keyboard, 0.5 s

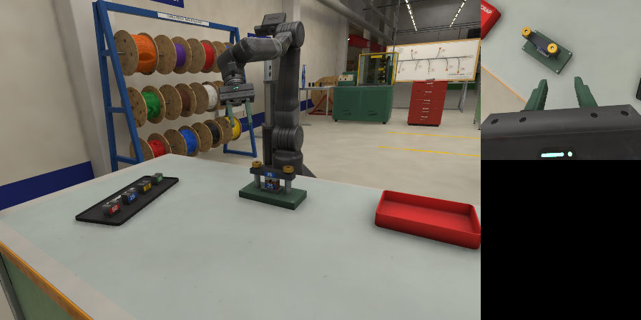R -4 140 832, 12 83 -55, -99 7 -11, 44. Base. Camera 1257, -1 30 95, 100 5 0

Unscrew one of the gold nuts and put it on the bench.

> d34 f29 s75 i14 j11
